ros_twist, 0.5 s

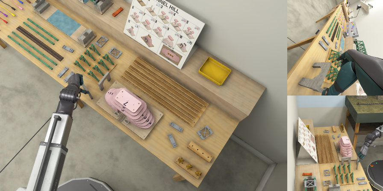R 656 417 113, 48 -13 -87, 24 97 0, 64, tips 15 -10 122, 15 103 119, 6 36 87, -9 31 78, -19 32 71. Base. Camera 463 -206 1386, 27 23 -93, 66 -75 0

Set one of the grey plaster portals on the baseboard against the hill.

twist: {linear: {x: 0.000, y: 0.000, z: 0.000}, angular: {x: 0.00, y: 0.00, z: 0.00}}
gripper: {position: 0.071}
thumb: {thumb_x: -0.002, thumb_y: -0.015, thumb_z: -0.006}
index: {index_x: 0.000, index_y: 0.000, index_z: 0.000}
middle: {middle_x: 0.000, middle_y: 0.000, middle_z: 0.000}
ring: {ring_x: 0.000, ring_y: 0.000, ring_z: 0.000}
little: {little_x: 0.000, little_y: 0.000, little_z: 0.000}
cmd_vel: {linear: {x: 0.000, y: 0.000}, angular: {z: 0.000}}
